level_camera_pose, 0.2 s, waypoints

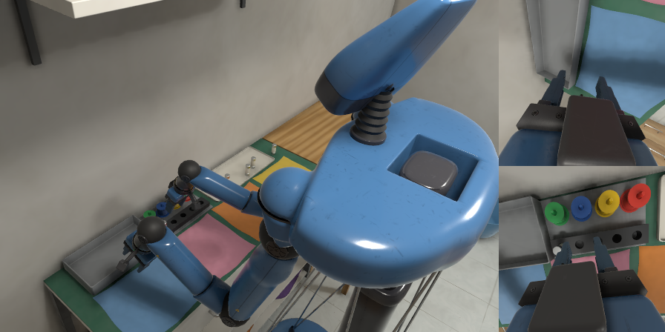R -207 1009 1072, -29 93 23, 62 0 79, 44. L -285 979 791, -35 89 28, 70 45 -55, 60. Base. Camera 1113, 4 60 80, 100 -7 0
R448752518471593523562500579044 L429745448465589528570545445060 B500500500

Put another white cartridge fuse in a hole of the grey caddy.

R454752526471593523561499579044
